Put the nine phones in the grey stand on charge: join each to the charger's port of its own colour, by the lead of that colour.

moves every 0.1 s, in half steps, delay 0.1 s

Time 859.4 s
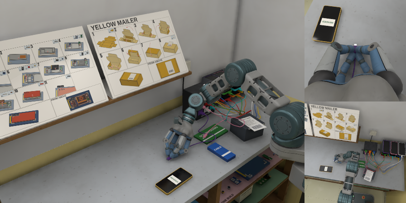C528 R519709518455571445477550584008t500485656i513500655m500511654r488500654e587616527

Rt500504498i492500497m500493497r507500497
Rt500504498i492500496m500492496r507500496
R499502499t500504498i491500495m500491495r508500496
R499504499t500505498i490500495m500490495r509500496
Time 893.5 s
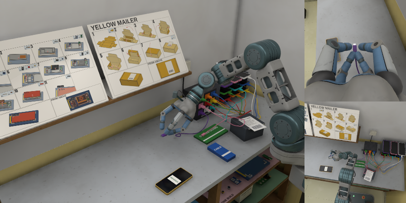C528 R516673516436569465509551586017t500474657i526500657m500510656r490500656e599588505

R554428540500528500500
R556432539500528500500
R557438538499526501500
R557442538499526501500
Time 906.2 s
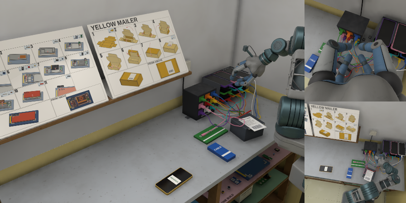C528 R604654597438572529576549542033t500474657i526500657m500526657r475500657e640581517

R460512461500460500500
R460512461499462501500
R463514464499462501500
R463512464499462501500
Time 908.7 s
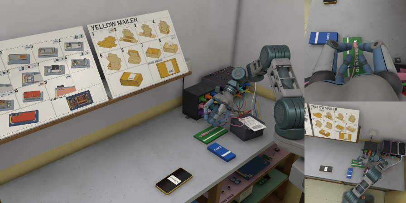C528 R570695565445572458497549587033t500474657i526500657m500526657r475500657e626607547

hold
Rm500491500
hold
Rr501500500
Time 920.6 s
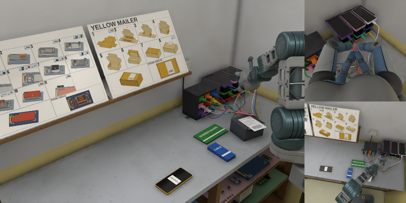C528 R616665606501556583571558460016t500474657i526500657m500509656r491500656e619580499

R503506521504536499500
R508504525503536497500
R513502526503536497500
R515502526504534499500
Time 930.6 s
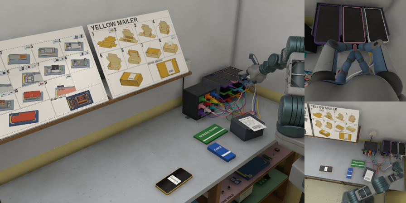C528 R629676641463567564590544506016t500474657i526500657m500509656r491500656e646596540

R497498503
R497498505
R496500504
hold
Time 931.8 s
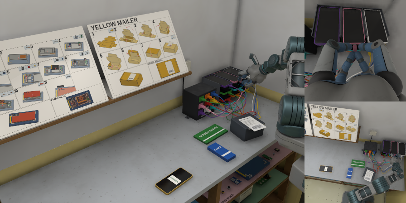C528 R629676642463566565589545506016t500474657i526500657m500509656r491500656e647597540

hold
hold
hold
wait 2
R493498507
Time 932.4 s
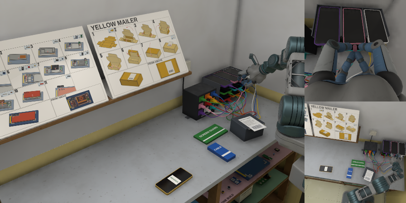C528 R629676642463566565589545506016t500474657i526500657m500509656r491500656e647597540

R491498508
R490500509
R488500511
R487500512
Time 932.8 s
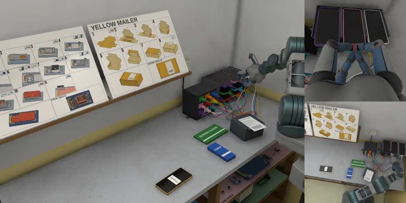C528 R628676643463566565589545505016t500474657i526500657m500509656r491500656e646597541

R487500512
hold
hold
hold
hold
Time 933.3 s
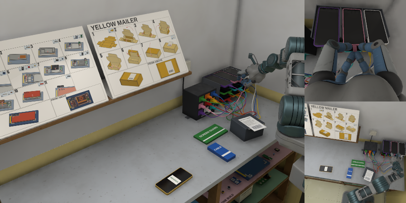C528 R628676643463567564589544505016t500474657i526500657m500509656r491500656e646597541

hold
R488500508m500520501r481500501
R491500502m500523501r477500501
R494500500m500526502r475500502
R505502493m500513501r489500501
R506500495m500500501r501500501
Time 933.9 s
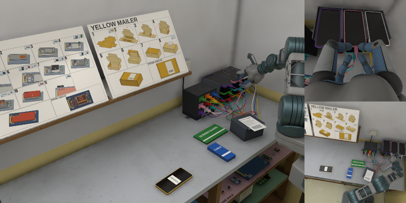C528 R627676643462566565589545506037t500474657i526500657m500530657r470500657e646597541

R504500496m500494500r506500500
R504498496
R506496495
R506490492496500496500r501500500
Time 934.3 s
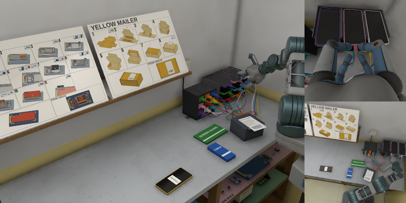C528 R628676642462566565589545506034t500474657i526500657m500527657r474500657e646597541

R508486488491500492500
R515482478492500494500
R524486473495500497500
R518490481
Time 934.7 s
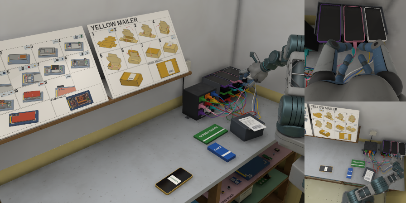C528 R631673639465570562591542504033t500474657i526500657m500526657r474500657e646594538

hold
hold
hold
R506474492t500493500i507500500m500506500r493500500
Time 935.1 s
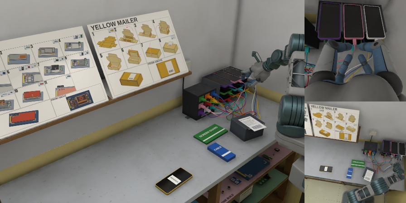C528 R632673637465571561591541504033t500474657i526500657m500526657r474500657e647593536

R510450478t500481500i519500500m500518500r481500500
R503440452494500500500t500471500i530500500m500530500r470500500
R493444429487502501500t500465500i537500500m500537500r463500500
R485454414483502502500t500472500i530500500m500530500r470500500
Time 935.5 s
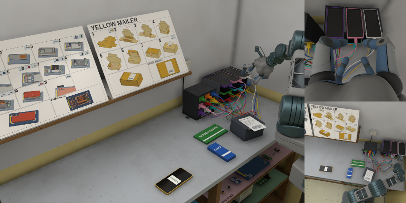C528 R633663630465572560591542503075t500452658i546500658m500546658r454500658e646588530

R480462405483502502500
R476474401484504500500
R475486399486504499500
R478500399489506499500
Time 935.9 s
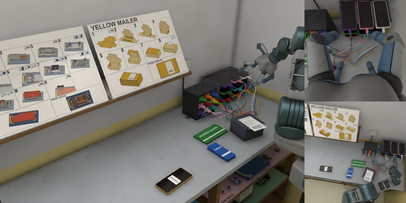C528 R629656610466578553591542496121t500430658i570500658m500570658r430500658e639580514

R480512402490508498500m500501500
R479518404492508497500
R479522404492508497500
R479522404492508497500
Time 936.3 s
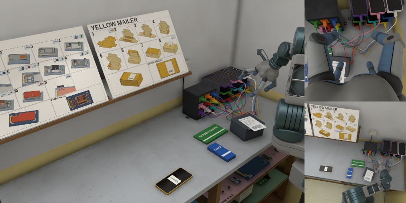C528 R625658589470581550591541488122t500429658i571500657m500570658r429500658e631576497

R480524405492508497500
R483528411493508495500
R487534418495506497500
R493542432495506497500
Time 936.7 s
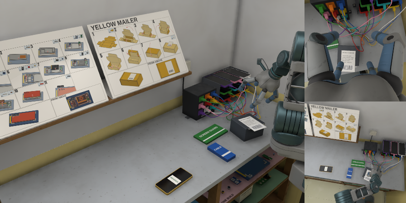C528 R621664570475584548591538481122t500429658i571500657m500571658r429500658e623575480

R498548443
R500552452496502498500
R500552457497502500500
R501548462497502500500e513500499
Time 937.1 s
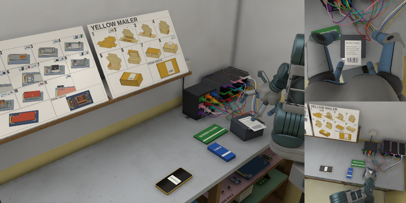C528 R620674558477585547590537478122t500429658i571500657m500571658r429500658e620575473

R501540467e516502497
R503528476499502499500e511502498
R502516490e504500499
hold
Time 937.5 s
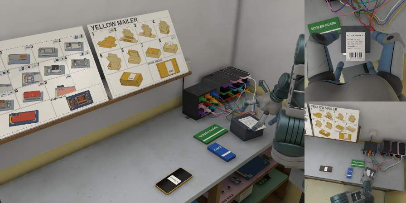C528 R621682552477586547590536477122t500429658i571500657m500571658r429500658e623576473

R500502497
hold
hold
hold
R500522503
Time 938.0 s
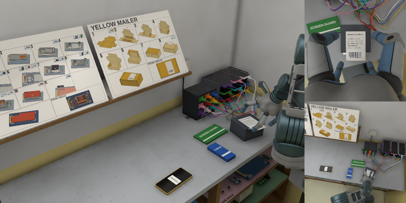C528 R621682552478586546590536476122t500429658i571500657m500571658r429500658e623576473

R500544506501500501500e522512537
R498552510504500502500e526518544
R495548510504500502500e523522541
R492536518e513520536
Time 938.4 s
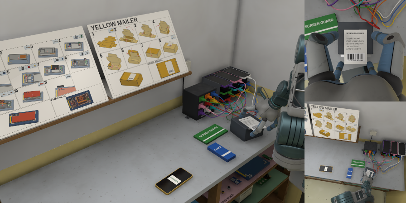C528 R620691553477585548590537477122t500429658i571500657m500571658r429500658e626578480

R490522522e505516530
R490510522500498500500e500510521
R490504522500496500500
R494502524500492500500
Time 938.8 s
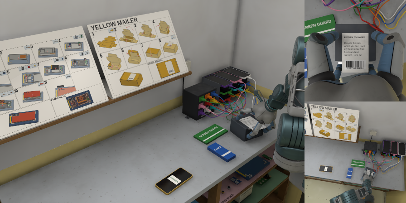C528 R618695558476585547590538478122t500429658i571500657m500571658r429500658e628581486

R495500528501488501500
R495498531503484500500
R495496542504482499500
R493498546506480500500m500495501
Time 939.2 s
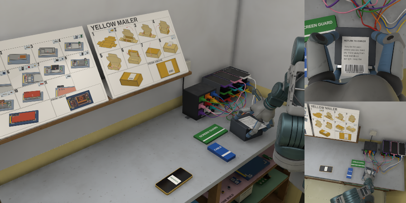C528 R617696561473586544591537484127t500429658i571500657m500575656r427500657e629582490

R491498548505480503500m500493501r504500500
R489498545507480502500m500492502
R489498545508482503500m500490502r508500501
R489498536508486503500m500489502r510500502
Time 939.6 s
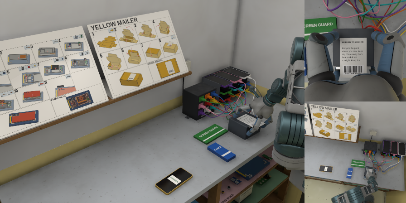C528 R617696567469586540593537494128t500429658i571500657m500576656r422500656e631584496

R490498531m500489502r512500502
R489498523507494502500m500488502r514500502
Rr516500503
Rm500488501r518500502
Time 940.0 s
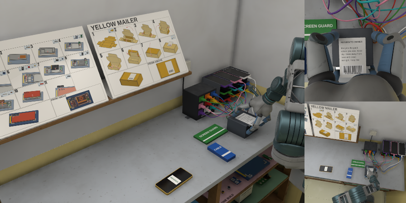C528 R617696570466586538593537498126t500429658i571500657m500574657r421500656e632586500

Rm500487501r519500502
Rm500487501r520500502
Rm500487501r520500502
Rm500487501r520500502
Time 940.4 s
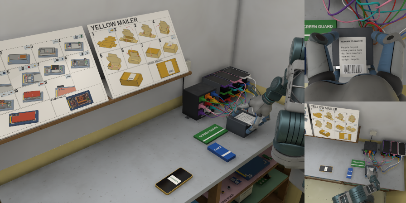C528 R616696571466586539593537499124t500429658i571500657m500572658r424500657e632586500

Rr520500502
Rr520500501
hold
hold
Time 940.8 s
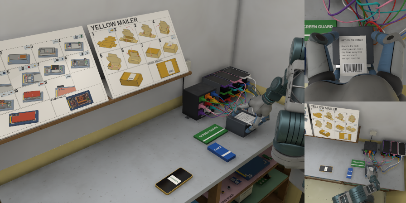C528 R616696571466585539593537500120t500429658i571500657m500569658r429500658e632586500

Rm500492500
Rm500493500
Rm500494500
Rm500496500
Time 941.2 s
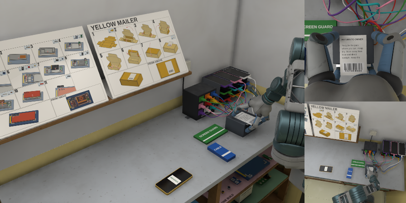C528 R616696571466585540593537500118t500429658i571500657m500567658r432500658e632586500

Rr513500500
Rm500497500
Rm500498500r511500500
Rm500499500
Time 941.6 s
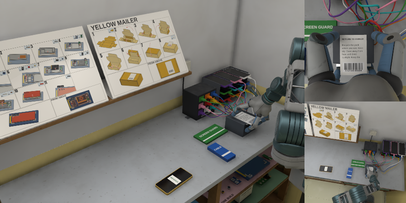C528 R616696571466585540593537500118t500429658i571500657m500567658r433500658e632586500

Rm500500499r509500500
Rm500501500r508500500
Rm500501500
R503494500t500493500i507500500m500509500r499500501
R513482488504500502500t500481500i519500500m500524500r483500503
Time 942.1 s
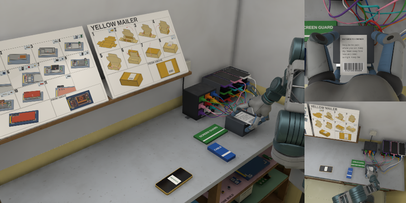C528 R616696571465585540593538500120t500429658i571500657m500568657r433500658e632586500

R523466477t500481501i522500500m500526500r477500502
R520444477501502501500t500485500m500518500r476500499
R512428487i510500499m500507499r486500497
R507420496501500501500i503500499
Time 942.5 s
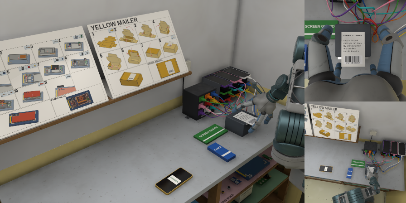C528 R619688568465584542592538501160t500409658i591500658m500593658r413500660e632583493

R509418508
R510418520503500503500i499500500
R511420533504500504500
R512422540505500506500
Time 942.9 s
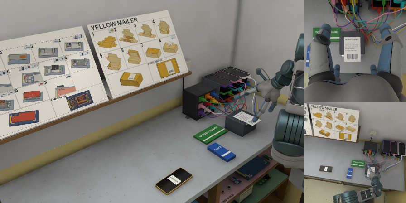C528 R621671569464583543592539501160t500407658i594500657m500594657r407500658e629578485

R513422542505500506500
R512422540505500506500
R512422540505502506500
R510420542507500505500
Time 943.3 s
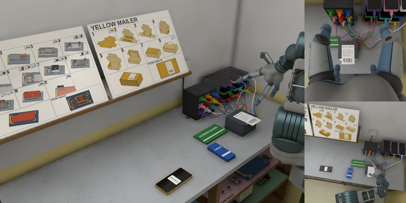C528 R624654578461580546590543502160t500407658i594500657m500594657r407500658e629578487

R512426540507500505500
R509438535
R507452526503500503500
R503470516503500503500
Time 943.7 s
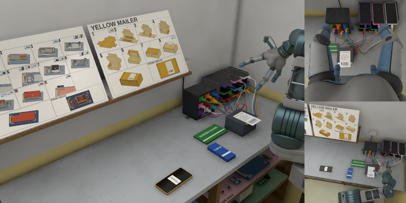C528 R626638586460577549589545503160t500407658i594500657m500594657r407500658e631578492

R502484509503500503500
hold
hold
hold
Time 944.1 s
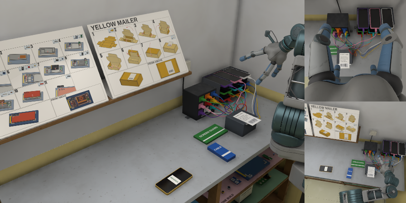C528 R627634588459576550589546504160t500407658i594500657m500594657r407500658e633578494

hold
hold
hold
hold
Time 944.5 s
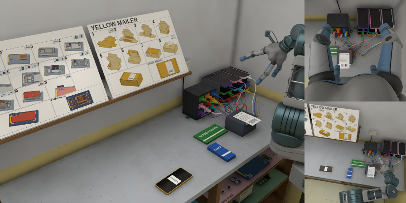C528 R627634588458576550589546504160t500407658i594500657m500594657r407500658e633578494

hold
hold
hold
hold
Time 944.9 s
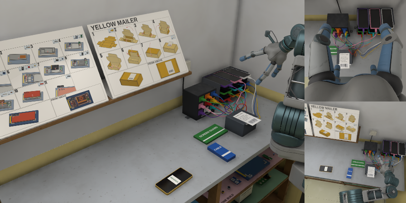C528 R627634588458576550589546504160t500407658i594500657m500594657r407500658e633578494

done
